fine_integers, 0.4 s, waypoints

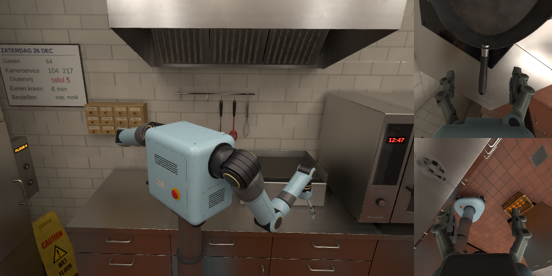R 516 -241 199, 0 0 -100, 0 -100 0, 104. L 298 575 195, -6 30 -95, -31 -91 -27, 104. Camera -564 -697 963, 65 69 -33, 73 -69 1
51554,-24082,19923,-31415,3,-2,10399,29773,57530,19486,-28083,4310,1549,10398

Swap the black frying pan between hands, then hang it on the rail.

51559,-24080,19930,-31422,6,-5,10396,28192,57832,18140,-27873,4517,1893,10400
